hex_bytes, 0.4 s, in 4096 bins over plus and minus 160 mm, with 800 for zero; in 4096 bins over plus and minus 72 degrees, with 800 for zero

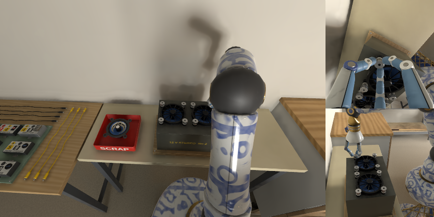R 267 500 502, 0 100 0, -10 0 -99, 20, tips 0 -18 146, 15 6 146, -15 10 146. Base. Camera 712, 0 73 69, 100 0 0

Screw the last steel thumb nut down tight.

8007FE7DC800800800D2F7FA78E82088A80A8277AE86D825800800800
